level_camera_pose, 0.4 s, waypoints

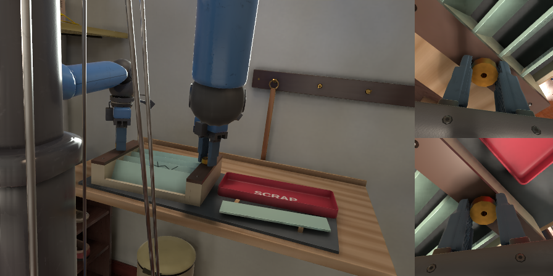R 27 293 857, 0 100 0, 65 0 -76, 31. L -244 293 930, 0 100 0, 31 0 -95, 31. Base. Camera 390, 2 26 97, 100 -9 0
R507573464500600500565500424031 L439573483500600500531500405031 B500500500

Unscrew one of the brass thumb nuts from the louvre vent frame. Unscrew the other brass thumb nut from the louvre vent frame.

R506574464500600500596500473046 L439573483500600500578500437046
